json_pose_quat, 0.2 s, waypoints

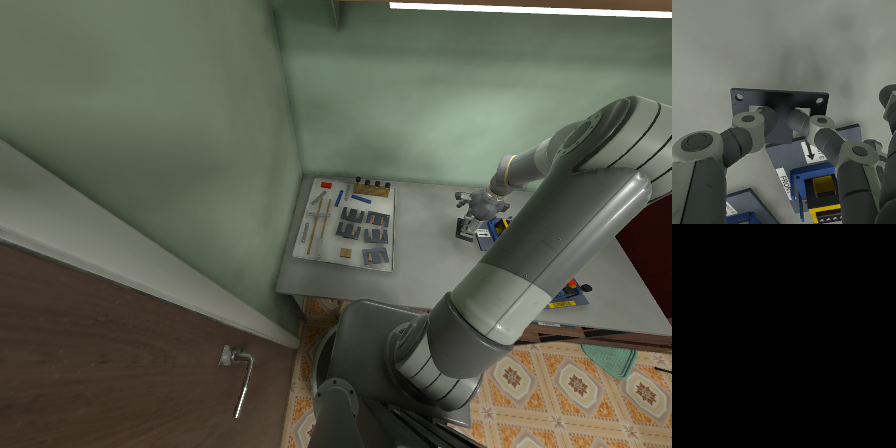R 569 -207 102, -1 0 -100, 99 -13 -1, 8, tips 0 -18 177, 30 95 177, 0 13 179, -30 94 176. Base. Camera 8 173 835, 52 13 -85, 24 -97 0
{"arm": {"position": [0.569, -0.207, 0.102], "rotation": [0.003, -0.753, -0.658, 0.003], "gripper": 0.008, "thumb": [0.000, -0.018, 0.177], "index": [0.030, 0.095, 0.177], "middle": [0.000, 0.013, 0.179], "ring": [-0.030, 0.094, 0.176]}, "base": [0.000, 0.000, 0.000]}

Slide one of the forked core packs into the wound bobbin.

{"arm": {"position": [0.587, -0.252, 0.103], "rotation": [0.001, -0.705, -0.709, 0.000], "gripper": 0.000, "thumb": [0.000, -0.006, 0.172], "middle": [0.000, -0.005, 0.171]}}
